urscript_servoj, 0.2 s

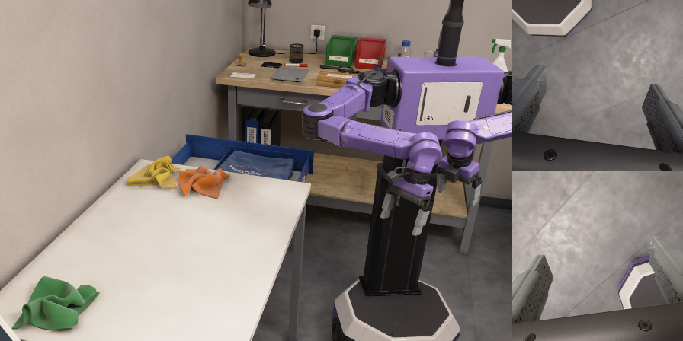R joints 80 52 100 103 -70 -119 -37, 539 -261 355, 15 -21 -97, -81 -59 1, 94. L joints 98 2 81 84 -35 -117 66, 411 -52 365, -15 20 -97, 81 59 0, 94. Torso joints 815. Base. Camera 1767 -760 1159, -89 7 -46, 7 100 2
servoj([1.3908, 0.9022, 1.7392, 1.7921, -1.2249, -2.0805, -0.6408]) # right
rq_move(0) # right
servoj([1.7021, 0.0389, 1.4140, 1.4667, -0.6188, -2.0444, 1.1545]) # left
rq_move(0) # left
set_torso([0.815])
set_base([0.000, 0.000, 0.0000])

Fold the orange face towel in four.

servoj([1.3912, 0.9050, 1.7393, 1.7963, -1.2243, -2.0808, -0.6392]) # right
servoj([1.7035, 0.0385, 1.4139, 1.4696, -0.6188, -2.0436, 1.1572]) # left
set_base([0.054, -0.001, -0.0523])
